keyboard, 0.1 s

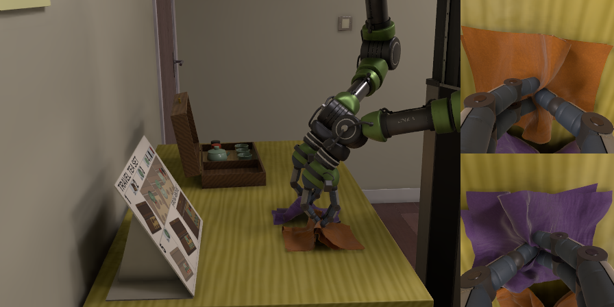R 200 560 1501, 0 100 0, 100 0 1, 0, tips 0 -8 145, 12 4 146, -12 5 147. L 207 560 1334, 0 100 0, -100 0 1, 0, tips 0 6 145, 12 -6 146, -12 -6 146. Base. Camera 619, -1 27 96, 100 3 0

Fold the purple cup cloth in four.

R> a9 r17 w1 L> a12 r14
